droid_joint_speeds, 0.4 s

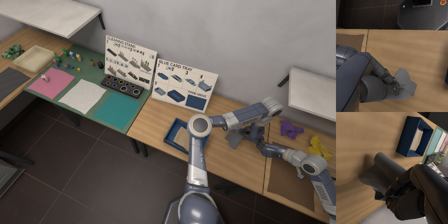R joints 45 69 -69 103 76 -68 -92, 541 -91 195, 81 11 -58, -39 83 -40, 0, tips 15 45 122, 21 56 125, 3 57 125, -13 54 122, -27 55 109. L joints 13 107 -87 61 112 -99 -87, 525 59 257, 36 30 -88, 66 58 47, 0, tips 14 -43 126, 20 -52 126, 4 -50 127, -13 -47 122, -27 -50 109. Torso joints 499. Base. Camera 61 334 1004, 48 15 -86, 37 -93 5

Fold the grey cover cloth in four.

[-0.13, 0.38, 0.15, -0.12, 0.52, -0.59, -0.15, 1.00, 0.000, 0.000, 0.000, 0.000, 0.000, 0.000, 0.000, 0.000, 0.000, 0.000, 0.000, 0.000, 0.000, 0.000, 0.000, 0.23, -0.03, 0.15, 0.43, 0.03, -0.01, -0.36, 1.00, 0.000, 0.000, 0.000, 0.000, 0.000, 0.000, 0.000, 0.000, 0.000, 0.000, 0.000, 0.000, 0.000, 0.000, 0.000, 0.000, 0.000, 0.000, 0.000]
